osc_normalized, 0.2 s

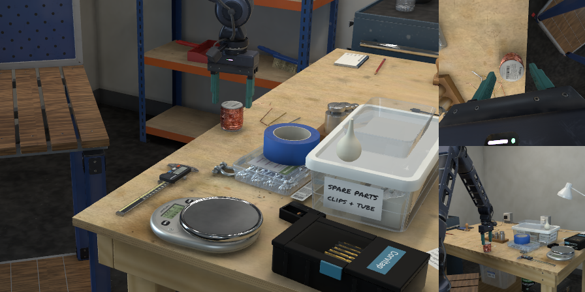R 358 568 71, 0 0 -100, -57 -82 0, 72. Camera 1918 93 664, -88 25 -40, 27 96 2

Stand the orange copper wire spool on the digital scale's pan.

[0.000, 0.000, -0.106, 0.000, 0.000, 0.000, -0.30]
